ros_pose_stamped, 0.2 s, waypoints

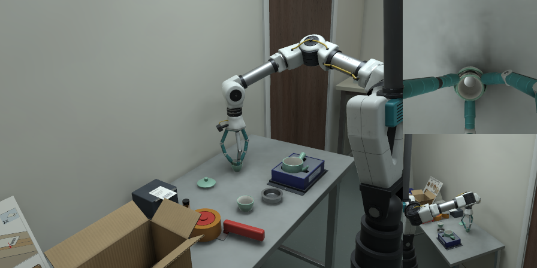R 577 48 845, 0 1 -100, 83 -56 0, 33, tips 0 -22 199, 20 12 199, -20 11 199. Base. Camera -366 1023 1529, 71 -60 -38, -67 -74 -8
pose: {position: {x: 0.5772, y: 0.0480, z: 0.8446}, orientation: {x: -0.885, y: -0.466, z: -0.001, w: 0.003}}
gripper: {position: 0.0327}
thumb: {thumb_x: 0.0000, thumb_y: -0.0224, thumb_z: 0.1990}
index: {index_x: 0.0202, index_y: 0.0118, index_z: 0.1988}
middle: {middle_x: -0.0195, middle_y: 0.0114, middle_z: 0.1989}
base: {forward: 0.0000, left: 0.0000, turn_left: 0.000}

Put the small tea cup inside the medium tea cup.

pose: {position: {x: 0.5773, y: 0.0480, z: 0.8449}, orientation: {x: -0.885, y: -0.466, z: -0.001, w: 0.003}}
gripper: {position: 0.0314}
index: {index_x: 0.0207, index_y: 0.0118, index_z: 0.1993}
middle: {middle_x: -0.0201, middle_y: 0.0114, middle_z: 0.1994}
